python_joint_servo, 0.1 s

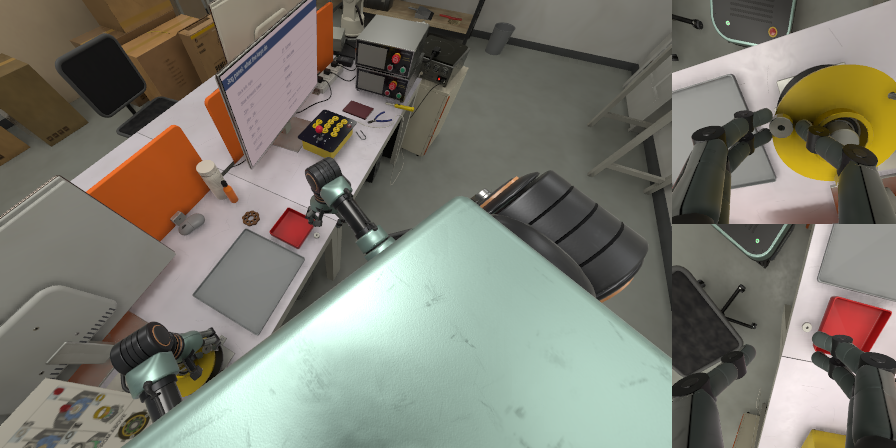R joints 5 3 101 3 -106 -41, 440 -255 198, 0 0 -100, 75 66 0, 58, tips 0 -38 145, 12 37 146, -12 37 147. L joints -14 0 109 2 -96 -83, 343 232 141, 0 -3 -100, -12 99 -3, 23, tips 0 21 146, 12 -20 147, -12 -20 146. Torso joints 892. Base. Camera 105 -40 886, 39 -30 -87, -60 -80 0
right.servo_j([0.082, 0.056, 1.767, 0.054, -1.845, -0.715])
right.gripper.move(0.058)
right.move_thumb(0.000, -0.038, 0.145)
right.move_index(0.012, 0.037, 0.146)
right.move_middle(-0.012, 0.037, 0.147)
left.servo_j([-0.238, 0.004, 1.911, 0.034, -1.668, -1.442])
left.gripper.move(0.023)
left.move_thumb(0.000, 0.021, 0.146)
left.move_index(0.012, -0.020, 0.147)
left.move_middle(-0.012, -0.020, 0.146)
torso.move(0.892)
base.move(0.000, 0.000, 0.000)

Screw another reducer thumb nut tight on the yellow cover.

right.move_index(0.012, 0.037, 0.147)
left.servo_j([-0.255, -0.007, 1.923, 0.017, -1.650, -0.932])
left.gripper.move(0.024)
left.move_index(0.012, -0.020, 0.146)
left.move_middle(-0.012, -0.019, 0.146)
